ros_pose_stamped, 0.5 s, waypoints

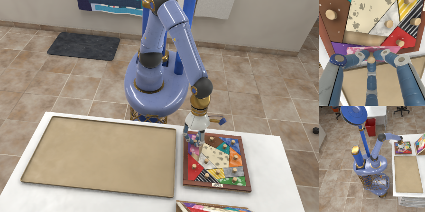R 445 223 990, 17 8 -98, 81 -58 9, 8, tips 0 -13 146, 10 6 146, -10 6 146. Base. Camera 1047 68 1788, -70 0 -72, -8 99 7
pose: {position: {x: 0.4448, y: 0.2235, z: 0.9901}, orientation: {x: 0.884, y: 0.458, z: 0.095, w: 0.003}}
gripper: {position: 0.0083}
thumb: {thumb_x: 0.0000, thumb_y: -0.0134, thumb_z: 0.1456}
index: {index_x: 0.0098, index_y: 0.0059, index_z: 0.1456}
middle: {middle_x: -0.0102, middle_y: 0.0057, middle_z: 0.1458}
base: {forward: 0.0000, left: 0.0000, turn_left: 0.000}

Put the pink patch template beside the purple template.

pose: {position: {x: 0.4402, y: 0.2437, z: 0.9624}, orientation: {x: 0.929, y: 0.369, z: 0.005, w: 0.004}}
gripper: {position: 0.0000}
thumb: {thumb_x: 0.0000, thumb_y: -0.0019, thumb_z: 0.1394}
index: {index_x: -0.0048, index_y: -0.0019, index_z: 0.1364}
middle: {middle_x: 0.0037, middle_y: -0.0023, middle_z: 0.1369}
base: {forward: 0.0002, left: 0.0002, turn_left: 0.000}
